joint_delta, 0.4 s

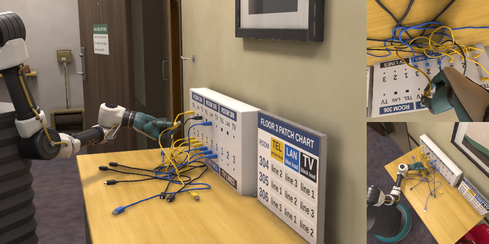R joints 8 5 84 -69 -65 -56, 448 -446 163, 1 -97 25, 68 -17 -71, 1, tips 16 34 124, 16 56 125, 6 45 63, -10 43 56, -22 42 51. Torso joints 444. Base. Camera -933 -1306 496, 84 50 -19, 51 -86 -2

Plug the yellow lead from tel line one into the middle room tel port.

R573490496621439261499t503526489i505475487m500500500r500500500l500500500 B500500500
